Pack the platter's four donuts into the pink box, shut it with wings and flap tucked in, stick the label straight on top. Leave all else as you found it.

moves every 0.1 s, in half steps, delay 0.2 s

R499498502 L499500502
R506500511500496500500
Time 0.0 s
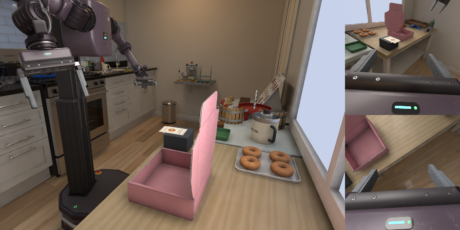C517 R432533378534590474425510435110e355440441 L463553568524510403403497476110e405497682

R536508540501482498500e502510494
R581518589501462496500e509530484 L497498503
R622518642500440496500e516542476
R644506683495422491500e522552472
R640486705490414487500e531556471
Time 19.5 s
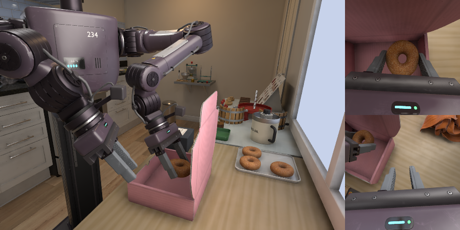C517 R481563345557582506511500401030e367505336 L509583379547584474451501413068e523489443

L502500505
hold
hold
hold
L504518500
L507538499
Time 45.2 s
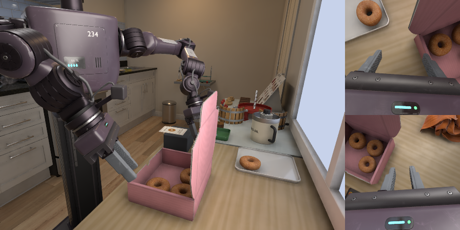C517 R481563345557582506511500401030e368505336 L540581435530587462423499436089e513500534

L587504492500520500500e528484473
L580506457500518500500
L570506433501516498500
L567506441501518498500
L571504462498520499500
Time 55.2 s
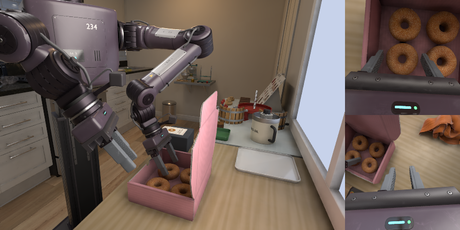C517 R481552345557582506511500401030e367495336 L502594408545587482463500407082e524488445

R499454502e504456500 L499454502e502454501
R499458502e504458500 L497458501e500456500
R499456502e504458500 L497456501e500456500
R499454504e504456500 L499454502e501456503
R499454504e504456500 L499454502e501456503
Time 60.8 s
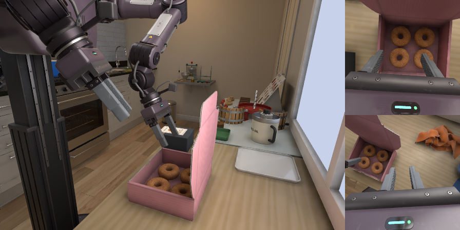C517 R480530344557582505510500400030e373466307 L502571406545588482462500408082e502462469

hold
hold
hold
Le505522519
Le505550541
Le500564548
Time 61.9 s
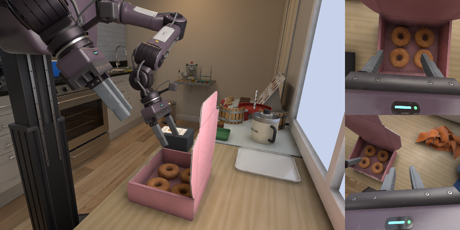C517 R480530344557582506510500400030e373466307 L502571406545588481462500408082e500482484

Le475560531
Le471558529
Le468556526
Le478536517
hold
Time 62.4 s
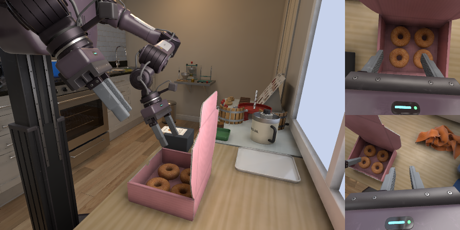C517 R480530344557582506510500400030e373466307 L502571406545588481462500408082e492499492

hold
R506502502500494500497 L507492509498510499460
R514506503500486500500 L515486517498520499460
R517508505501482498500 L520482525496528499460
R520508504501480498500 L522478531496532499500
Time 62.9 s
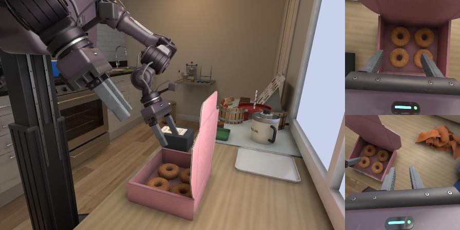C517 R481531344557582509515500401030e374466307 L503570408544587478455500411082e493497498

R523508503501476498500 L524474531496536499460
R525510503501474498500 L525476529494538500465
R525512502501474498500 L525476529494536500500
R525514502500474500500 L526476532496536499500
R525514502500474500500 L527476530496538499500
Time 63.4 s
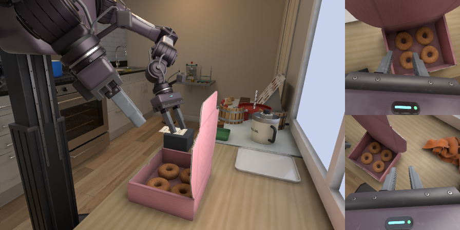C517 R487534344555581521535501406027e379468307 L510564415536586463430497428042e491484518

R525512502501472498500 L525476529496538499500
R523512501501472498500 L526478528496536499500
R523512503501474498500 L529478525496536499500
R523510501501474498500 L530478523496536499500
R523510501501474498500 L531478519496536499500
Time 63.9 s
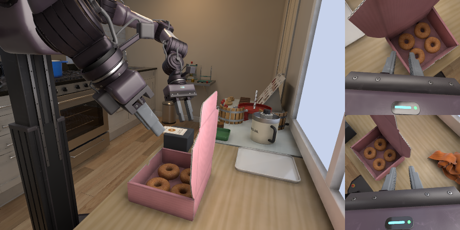C517 R495538344548580535558501419027e389471307 L517558423521584449410497457027e487476529

R523512501501474498500 L533480515496536499500
R522514500500474500500 L533480513496536499500
R523512501500474500500 L537480510496536500500
R523512501501474498500 L539480505496536499500
R522512498501474498500 L540484501496536499500
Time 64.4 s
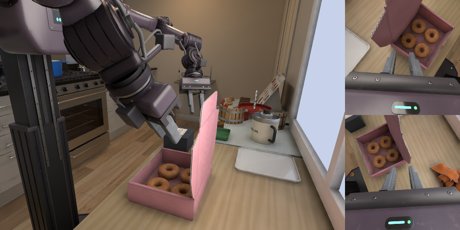C517 R502542344538580547577501436027e402473309 L527552427503581442400497491027e488473529

R520512497501474498500 L541484499496536499500
R518510499500478500500 L544484498496536499500
R515508500498482499500 L542484498496534499500
R513506501499484497500 L530486499498528499500
R508506501500486500500 L520488499499518497500
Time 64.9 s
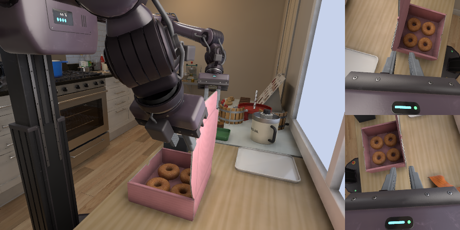C517 R509545344526579556590500457027e417472314 L541548427481579441404499529027e496470515

L509492499499508497500
hold
hold
L497498501500500500500
L497500501
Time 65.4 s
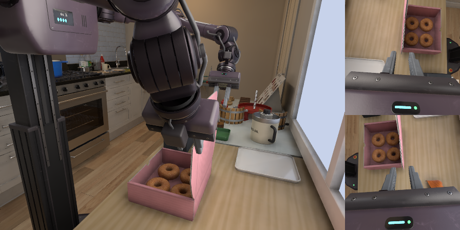C517 R510546344522579557593500463027e422471317 L544546427477579443407500537027e499468510

hold
hold
R497498503
R496498505
L496498500
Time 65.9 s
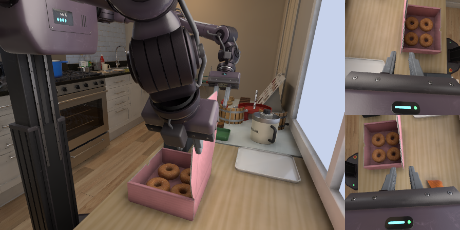C517 R510546344522579557593500463027e422471317 L544547427477579443407500537027e499468509

hold
hold
R500512511 L493512491
R505526519 L488526482
R507532525 L486532477
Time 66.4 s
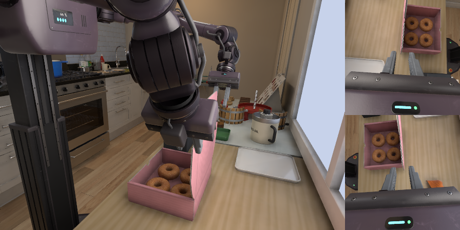C517 R511547345523579557593500463027e422472317 L543548426477579443407500537027e499469509

R509532525501500498500 L486534475
R506530522 L487530478
R503522519 L490522483
R499512513 L493510491
hold
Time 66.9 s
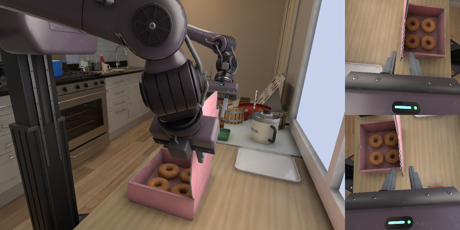C517 R513556351523579557593500463027e425476320 L541556420477579443407500537027e500473505

hold
R497498501500500500473 L497498501500500500473
hold
R497498501
hold
hold
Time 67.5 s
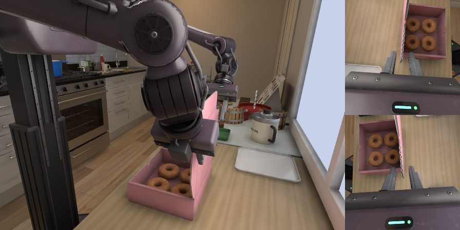C517 R513557351523579557593500463021e425477320 L541557420477579443407500537027e500474504

hold
hold
hold
hold
hold
hold
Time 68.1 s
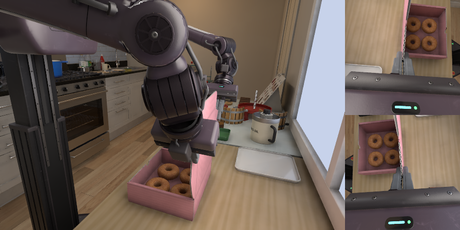C517 R513557351523579557593500463002e425477320 L541557420477579443407500537002e500474504

hold
R496496500 L497496503
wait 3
R493498501500508500507 L492498503500492500507
R490498504499518497500 L488498504501482498500
R484498507499526497500 L483498506499474497500
R481498510499532497500 L481498505499468497500
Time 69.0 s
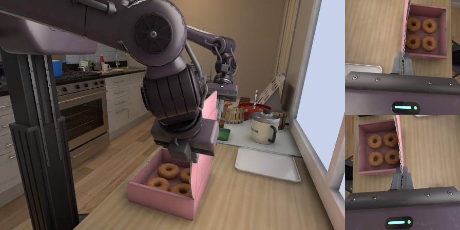C517 R513557351527579555590500457002e421478318 L540557420482579441405500531002e498474509

R483498510500536496500 L481498505497466497500
R483498510500536494500 L481498503497466497500
R484498513500536494500 L480500503497464497500
R484500513500534494500 L480500503495464496500
R486500514500534494500 L480500503495466496500
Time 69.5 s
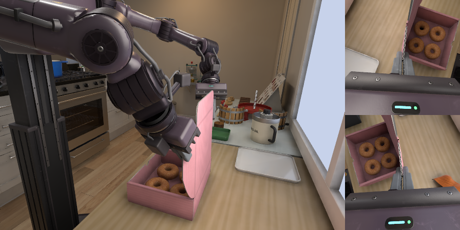C517 R509557353545578544574496433003e404482312 L536557421502578438400504502002e491478523

R485500516500534494500 L478500500495466496500
R485502516501534492500 L478502500493466495500
R485502516501534492500 L477502499493466495500
R486504518501534492500 L477504497493466495500
R486504518502534490500 L477504497491466494500
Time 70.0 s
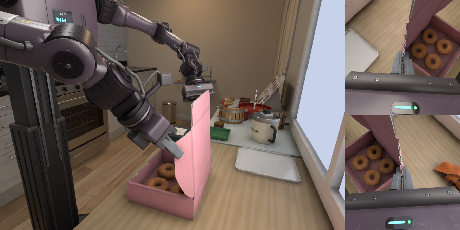C517 R505557357561574526547492412003e394485311 L530557421526575439405508469002e484480531

R486504518502534490500 L478504495491468494500
R488504519502532490500 L480504496491468494500e499516493
R488506519503532488500 L478506495490468494500
R488506519503532488500 L479506494490468494500
R490506520503532488500 L479506494489468496500
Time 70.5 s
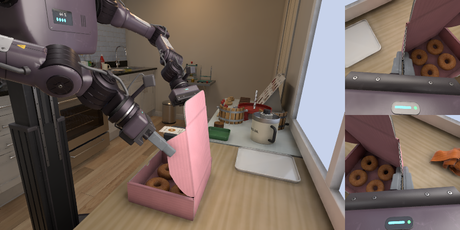C517 R501558361573568504515491402003e390491313 L525558421550568446421509439002e482485531

R492506520503532488500e519532516 L479506494489468496500
R490508520504530489500 L479508494488468493500
R492508520505530487500 L481508493488468493500
R493508519503532486500 L481508493487470495500
R492510520503530486500 L481508493486472492500
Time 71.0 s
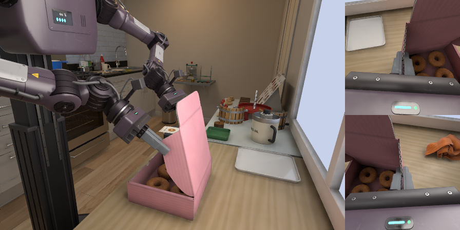C517 R499560366578559480479496402003e394500318 L520560419571559461448505414002e482495523

R488514519501522481500 L478514495486476488500e518536417
R483518517496516477500 L475518498486484481500e509540413
R476524516492508473500 L471522501486492475500e464568449
R474530516487502469500e497556555 L469528507486498471507e419590493
R472532515485498468507e464564557 L471530512487502467500e402584512
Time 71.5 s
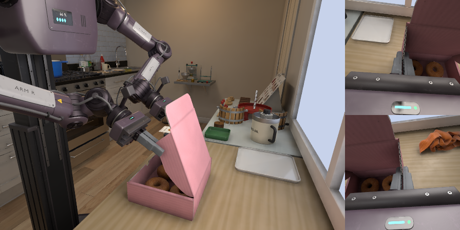C517 R495564369582546465460502409003e407511330 L515564418583546469466498406003e482509505

R473532513484498470500e444562559 L474532511488502465500e406566509
R477534510482496469500e442556563 L477532510490504466500e412554499
R479536509482496471500e452546565 L479534509492504467500e420544489
R484530507483496478500e467534556 L484528507494504472500e437532485
R490522504488496487500e477522540 L489520506497504481500e458520487
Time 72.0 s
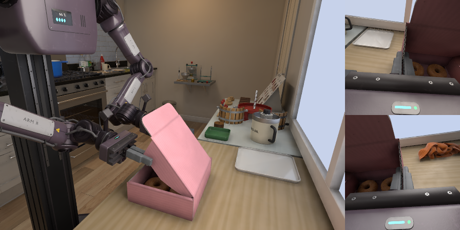C517 R488574372592510462462501407003e394526346 L507574422593511464464499407003e457527505

R492512503494498493500 L492510503499502491500e479510494
L496504500
hold
hold
R499502502499500502490 L498500499500502500513
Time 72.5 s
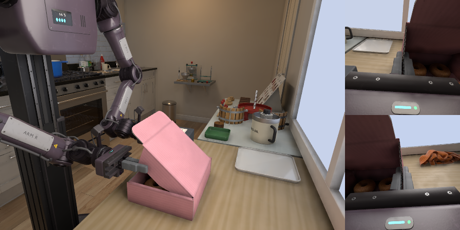C517 R486577372593501464464499407003e391529352 L506577423593502462462501407002e451529503

hold
hold
hold
hold
hold
L491500505503500503500
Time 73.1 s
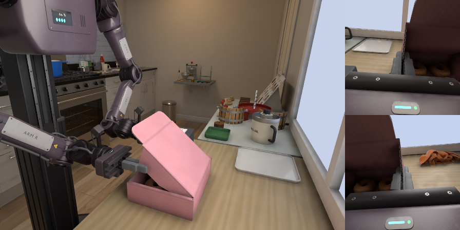C517 R486577373593501464464499407002e391529352 L506577422592502461461501408015e451529503

L471502514504500510500e484496528
L454500523503500519526e473494545
L452494524498498527500e474488554
L459490520489498532500e476484553
L471486514484498530500e480482550
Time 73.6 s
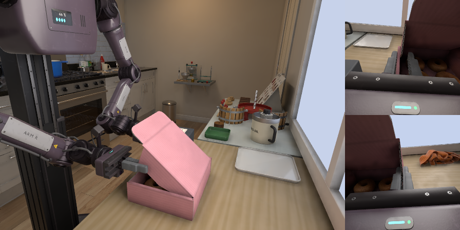C517 R486577373593501464464499407002e391529352 L498577426591515462462497408042e447528512

L478484511482498529500e479482546
L479484509480498529500e480482544
L481484510478498528500e485480542
L482484508478498528500
L482482508479498530500
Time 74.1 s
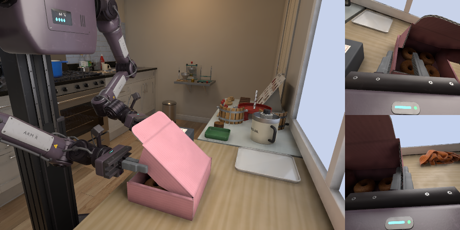C517 R486577373593501464464499407002e391529352 L492573429586532460468472409041e441523525

L481482510479498530500
L482482508480498529500
L480482507480498529500
L481478505480498529500
L484474502478498528500
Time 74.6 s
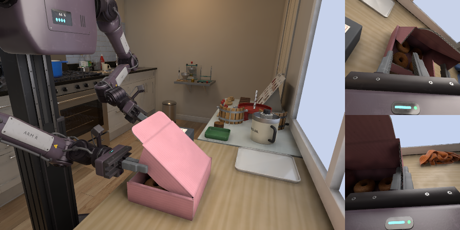C517 R486577373593501464464499407002e391529352 L486568431574547452483445419041e444514535

L489466496478500528500
L494456489478500528500
L501440481478502528500
L509422467479504526500
L515418457479502526500
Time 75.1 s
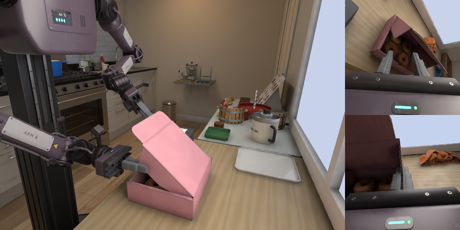C517 R486577373593501464464499407002e391529352 L484557429561554442501426433041e450502543

L518432451482496529500
R498500499 L518454451485490531500
L515476452490486530500
L512492455493484529500
L509502456494482530500
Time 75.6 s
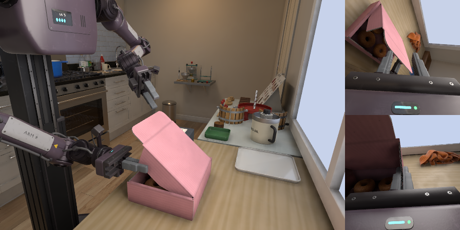C517 R486577373593501464464498407002e391529352 L489542417550558436522420445041e460500541

L508508458496480531500
L508510460498480532500
L508510460496480531500
L508510460497480529500
L501514466497482529500e484554422
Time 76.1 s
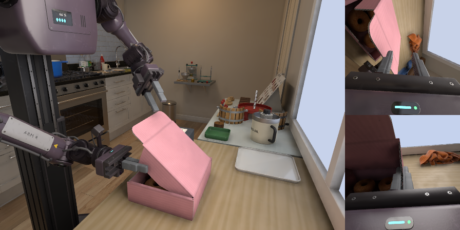C517 R486577373593501464464498407002e391529352 L493543404542569442557429458041e461515524

L487524480493486529500
L476534495490490524500
L472542506495496513500
L477548510498498506500
L487556506499500502500
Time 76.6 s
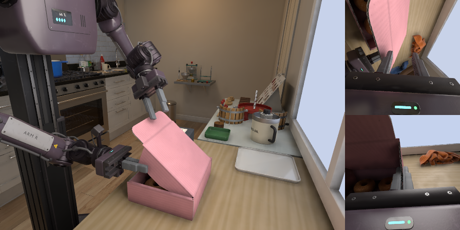C517 R486577373593501464464498407002e391529352 L491550399533574442575442469041e456522516

L500558500
L513550494
L513534494
L502510501
R499498502499500502514 L491494505
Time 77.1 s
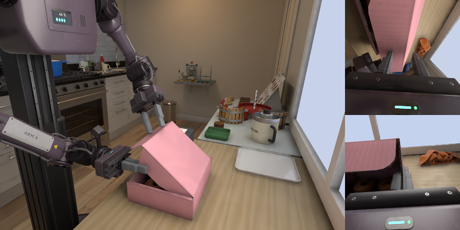C517 R486577373593501464464499407002e391529352 L491562399532574441576443470041e456521519

L491486507
R497498501500500500500 L493488506
L497494503
L497498501
hold
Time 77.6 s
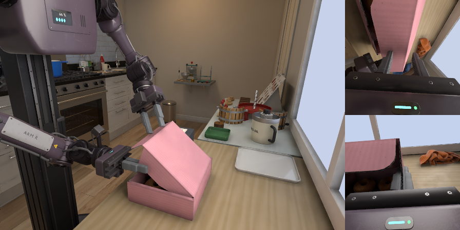C517 R486577373593501464464498407014e391529352 L490559400532574441576443470041e456521520

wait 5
R500500500
hold
hold
hold
R474500511501500503500e477504504
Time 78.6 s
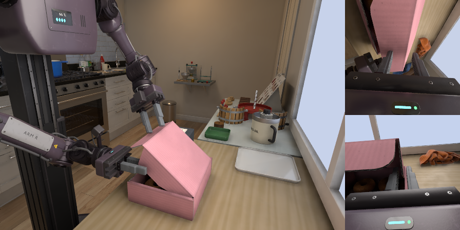C517 R486577373593501464464498407016e391529352 L490559400532574441576443470041e456521520

R448498518e450504506
R426494507502504505500e430500502
R419492482503508508500e419492493
R440486446503512510500e421480477
R477476417506514513500e443470460
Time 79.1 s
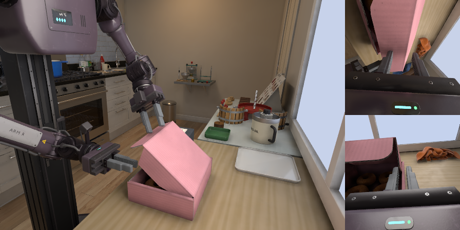C517 R470576371591508460460498408016e376529351 L489559400532574441576443470041e456521520

R527470427511510522500
R568468450514504529500
R587466466515500532500
R588466473517498533500
R586468479519498533500
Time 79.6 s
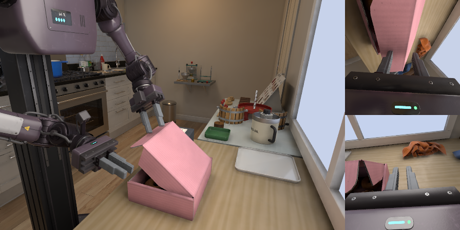C517 R482569356585531457455497411016e373521339 L490559400532574442576443469042e456521520

R583476486517498533540
R580492500517498533540 L495506502
R576510515517496533540 L492512503
R570526528517496533540 L490518504
R568538540516496535540 L488522504
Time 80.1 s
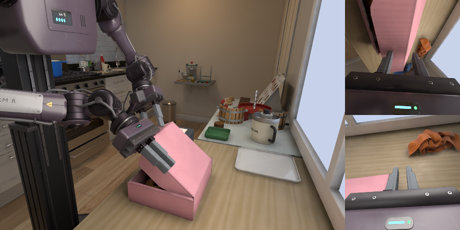C517 R508566355569564467458498409023e386521336 L489561400532574442576443470041e455521521

R567542547516496535540 L488522504
R567542547517496533540 L489522506
R566542546517496533534 L491520505
R564544545517494533500e607486586 L492516503
R558552543515496528500e603470572
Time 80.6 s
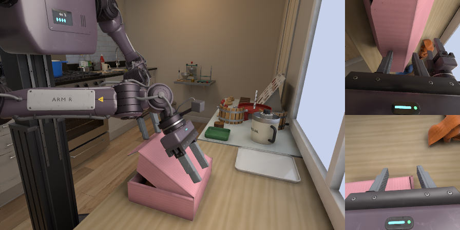C517 R525577365547585478460498408076e410527359 L486567401532574441576443470041e454520522

R550560537511498522500e597456554
R534560529507498516500
R516558524504498510500
R493542517
R473518513502500501500
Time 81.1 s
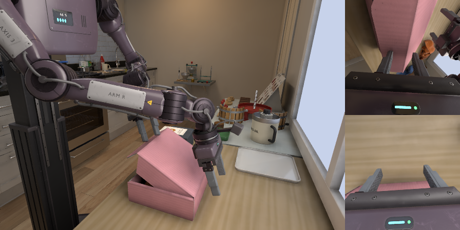C517 R537594376529595488463499407090e433517374 L486568402532574441576443470041e454520523

R463504511
R463500511
R473500508
L498502499
hold
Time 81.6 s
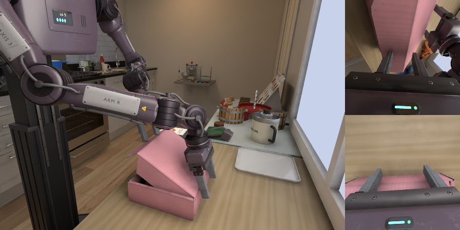C517 R530595379529595489463500407090e426522373 L486567402532574441576443470041e454520523

R496500499
hold
L504510495
L512524492
L516534491
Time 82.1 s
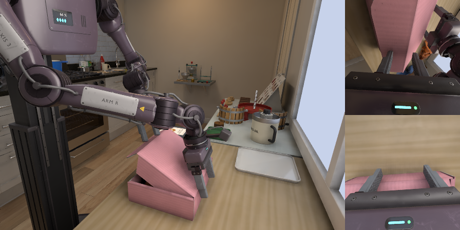C517 R529595379529595489463500407090e426523373 L486569402532574441576443470042e454520522

L516538491
L513540494
L508542497
L500538500500498500500
L493532501501500503500
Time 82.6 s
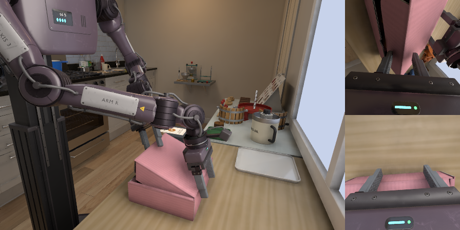C517 R530595379529595489463500407090e426522373 L488580401531575442577444469042e454522520

L488520502504500510500
L486506503509498521500
L485506505511500522500
L485518505507500516500
L487528506503500508500
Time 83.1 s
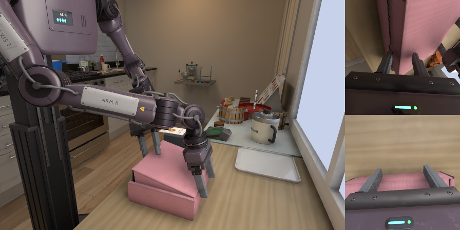C517 R529595379529595489463500407090e426523373 L486584402522581446583456467042e453524517

L490532504
L493532501
L496528500
L496520500
hold
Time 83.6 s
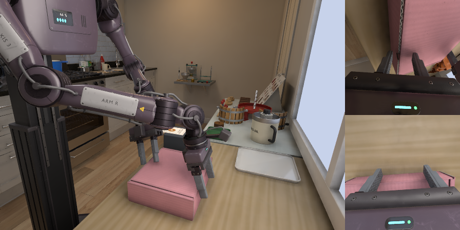C517 R529596379529595489463500407090e426523373 L484592402519582446585458467042e452525516

hold
R509482495 L494486509501498496500
R518464492499496497500 L492464520500496489497
R512444496499486493500 L494450543496496479500
R496432499500478489460 L492452568494494472500
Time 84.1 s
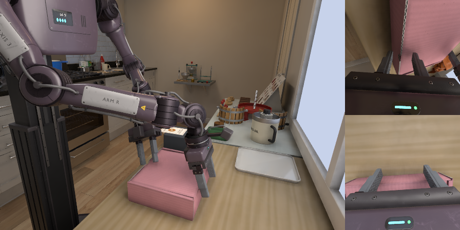C517 R532592378530595489464500407090e427522373 L484589404524581447583455468041e452523519

R477436493501474487460e451526489 L492466585494494472500
R463450485501474487460 L493480592495494474500
R453468479501474487500 L495486593495494474500
R447480472501472487500e434524482 L497488594495494474500
R443486471502472486460e434518478 L497490594495494474500
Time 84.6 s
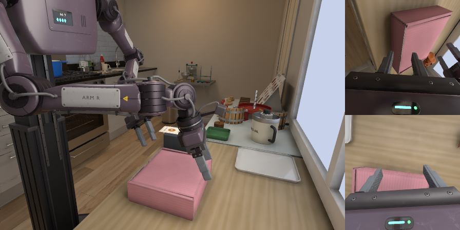C517 R525577376542591497488503401074e413529369 L482581428545570445571434474039e448508540

R441486470501474487460 L494490595495494474500
R438486471501474487466 L494488595495494474500
R438486473501472487500 L493488597494494476500
R438486473501472487500 L496492595495494474500
R440486472501474487500e453502494 L499498592495492474500
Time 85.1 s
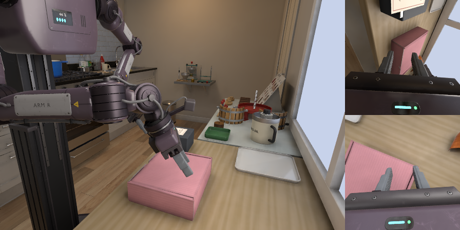C517 R507573367553584512517503402023e395533365 L480578457564554445553417481039e445493550

R442486472501474487500e457500489 L508516583494492476500
R447488476500476489500e462496482 L518534568494494478500
R457490478499482491500e470496484 L520536547496496483500
R471494486500488494500 L517530526498498488500
R485496494 L509516510
